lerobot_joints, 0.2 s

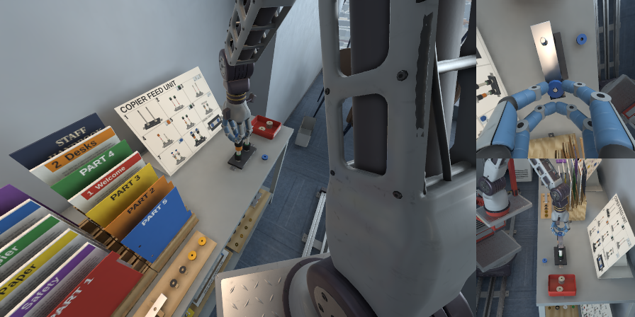R joints -12 26 110 0 43 153, 803 103 151, 2 0 -100, -78 -63 -1, 17, tips 17 -17 146, 18 16 146, -18 4 141, -18 -5 141. Torso joints 363. Head -9 47. Camera 307 177 574, 67 -11 -73, -16 -99 0
{"j1.pos": -11.6, "j2.pos": 26.1, "j3.pos": 110.2, "j4.pos": -0.1, "j5.pos": 42.7, "j6.pos": 152.6, "grip.pos": 14, "thumb_x.pos": 16.7, "thumb_y.pos": -17.0, "thumb_z.pos": 146.1, "index_x.pos": 18.4, "index_y.pos": 16.5, "index_z.pos": 146.2, "middle_x.pos": -18.4, "middle_y.pos": 4.5, "middle_z.pos": 141.5, "ring_x.pos": -18.4, "ring_y.pos": -4.8, "ring_z.pos": 141.3, "t1.pos": 363.4, "pan.pos": -9.3, "tilt.pos": 47.2}

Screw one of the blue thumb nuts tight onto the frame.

{"j1.pos": -11.9, "j2.pos": 26.2, "j3.pos": 109.9, "j4.pos": 0.1, "j5.pos": 43.4, "j6.pos": 160.3, "grip.pos": 2, "thumb_x.pos": 16.8, "thumb_y.pos": 3.2, "thumb_z.pos": 136.1, "index_x.pos": 17.9, "index_y.pos": -12.2, "index_z.pos": 130.7, "middle_x.pos": -18.4, "middle_y.pos": -15.0, "middle_z.pos": 129.5, "ring_x.pos": -18.4, "ring_y.pos": 14.2, "ring_z.pos": 129.8, "t1.pos": 363.4, "pan.pos": -9.4, "tilt.pos": 47.2}
